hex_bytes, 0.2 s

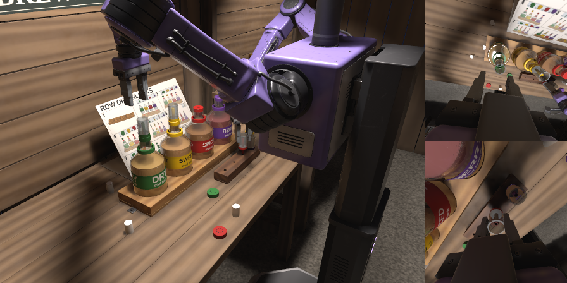R 111 560 1094, 0 100 0, 97 0 26, 34. L -225 313 869, 0 100 0, 56 0 83, 47. Base. Camera 671, -1 46 89, 100 1 0

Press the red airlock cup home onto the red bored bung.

83976063B800800800FFF8008008008008008007EE800800800
